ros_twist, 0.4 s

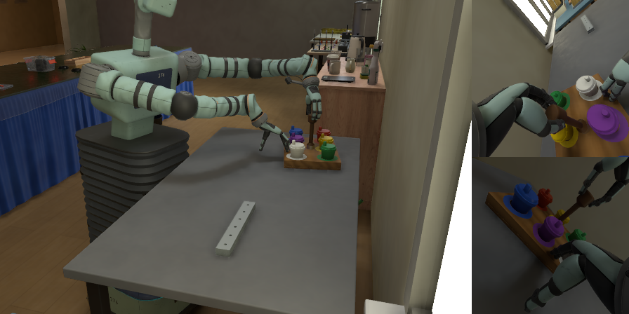R 517 223 43, 3 1 -100, 88 47 3, 81, tips 13 -10 103, 18 89 104, 3 90 105. L 620 330 163, 0 0 -100, -79 62 0, 25, tips 15 -20 104, 20 -57 105, 5 -58 105. Base. Camera 1241 -1113 575, -52 78 -35, 83 56 0

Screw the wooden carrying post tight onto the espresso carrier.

right_twist: {linear: {x: 0.000, y: 0.000, z: 0.000}, angular: {x: 0.00, y: 0.00, z: 0.00}}
right_gripper: {position: 0.081}
right_thumb: {thumb_x: 0.000, thumb_y: 0.000, thumb_z: 0.000}
right_index: {index_x: 0.000, index_y: 0.000, index_z: 0.000}
right_middle: {middle_x: 0.000, middle_y: 0.000, middle_z: 0.000}
left_twist: {linear: {x: 0.001, y: 0.000, z: 0.001}, angular: {x: -0.01, y: 0.00, z: -1.73}}
left_gripper: {position: 0.010}
left_thumb: {thumb_x: 0.000, thumb_y: 0.000, thumb_z: 0.000}
left_index: {index_x: 0.000, index_y: 0.000, index_z: 0.000}
left_middle: {middle_x: 0.000, middle_y: 0.000, middle_z: 0.000}
cmd_vel: {linear: {x: 0.000, y: 0.000}, angular: {z: 0.000}}
